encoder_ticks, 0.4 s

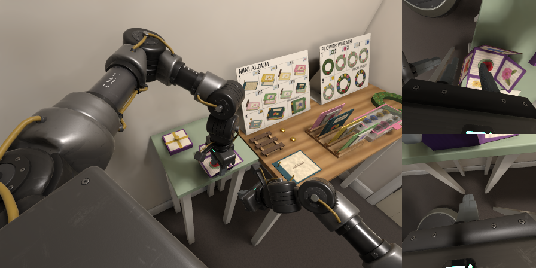R joints 51 3 -74 85 -57 -34 -113, 462 135 -7, 14 55 -83, 97 -25 0, 0. L joints 93 35 -111 115 -71 -6 144, 455 242 77, 0 0 -100, 42 91 0, 44. Torso joints 727. Base. Head 38 46. Camera 113 50 645, 55 43 -72, 62 -79 0
2629,2087,1205,3014,1404,1666,767,0,3106,2449,786,3358,1235,1981,3686,44,727,0,0,2048,2482,2570

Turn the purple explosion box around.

2628,2088,1204,3015,1405,1666,767,0,3026,2430,752,3296,1295,1914,3638,44,728,0,0,2048,2482,2570
